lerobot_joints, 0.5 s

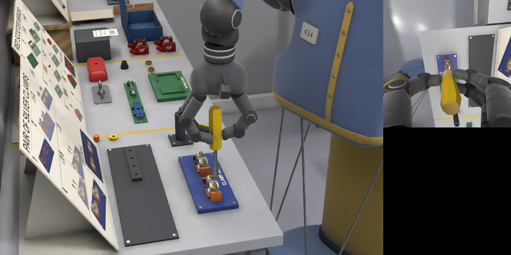R joints 139 5 -121 116 -47 33 -127, 590 112 164, 2 -1 -100, 84 -54 2, 18, tips 0 -21 158, 15 20 160, -15 21 160. Torso joints 515. Base. Camera 1288 977 813, -52 -70 -49, -80 60 -2
{"j1.pos": 139.3, "j2.pos": 5.2, "j3.pos": -121.2, "j4.pos": 116.0, "j5.pos": -46.9, "j6.pos": 32.6, "j7.pos": -127.3, "grip.pos": 12, "thumb_x.pos": 0.0, "thumb_y.pos": -20.6, "thumb_z.pos": 158.2, "index_x.pos": 15.2, "index_y.pos": 19.5, "index_z.pos": 159.9, "middle_x.pos": -15.2, "middle_y.pos": 20.6, "middle_z.pos": 160.0, "t1.pos": 515.2, "forward.pos": 0.0, "left.pos": 0.0, "turn_left.pos": 0.0}

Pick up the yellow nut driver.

{"j1.pos": 138.0, "j2.pos": 4.6, "j3.pos": -121.8, "j4.pos": 116.2, "j5.pos": -46.9, "j6.pos": 31.0, "j7.pos": -127.1, "grip.pos": 2, "thumb_x.pos": 0.0, "thumb_y.pos": -17.0, "thumb_z.pos": 156.8, "index_x.pos": 15.2, "index_y.pos": 16.2, "index_z.pos": 158.4, "middle_x.pos": -15.2, "middle_y.pos": 16.6, "middle_z.pos": 158.4, "t1.pos": 515.2, "forward.pos": 0.0, "left.pos": 0.0, "turn_left.pos": 0.0}
